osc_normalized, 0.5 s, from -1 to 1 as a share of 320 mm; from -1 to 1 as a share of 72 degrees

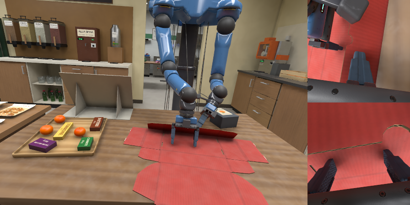R 637 -45 18, 26 -1 -97, 3 100 0, 94. L 539 33 61, 47 -49 -74, -83 3 -55, 0. Base. Camera 1296 -147 424, -95 -7 -32, -10 99 6

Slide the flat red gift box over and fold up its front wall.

[0.000, 0.000, 0.000, 0.000, 0.000, 0.000, -1.00, 0.044, -0.001, -0.063, -0.001, -0.050, -0.002, 1.00, -0.001, 0.000, 0.000]
